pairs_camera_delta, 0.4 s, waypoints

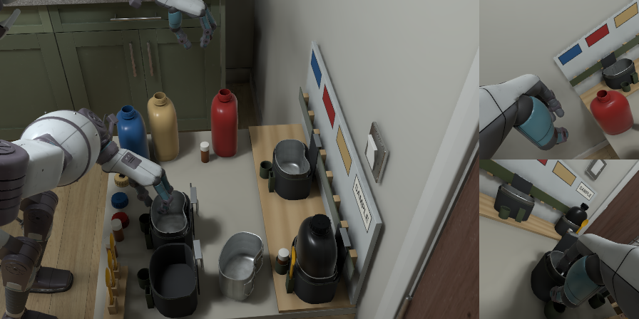R -211 106 1336, 16 76 63, 90 15 -41, 22, tips 21 37 153, 30 79 155, 6 80 154. L -124 -331 1493, 14 69 71, -99 15 5, 23, tips 21 -36 153, 29 -80 155, 5 -80 155. Base. Camera 1102, 1 -71 -70

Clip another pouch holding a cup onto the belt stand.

R: position x=+0 y=+2 z=+2 rotation rx=+1.0 ry=-0.6 rz=+0.8 grip=-15 thumb thumb_x=+0 thumb_y=+8 thumb_z=+0 index index_x=+0 index_y=-8 index_z=+0 middle middle_x=-1 middle_y=-6 middle_z=+0 | L: position x=+0 y=+0 z=+0 thumb thumb_x=+0 thumb_y=+0 thumb_z=+0 index index_x=+0 index_y=-1 index_z=+0 middle middle_x=+0 middle_y=+0 middle_z=+0 | base forward=+0 left=+0 turn_left=+0.0
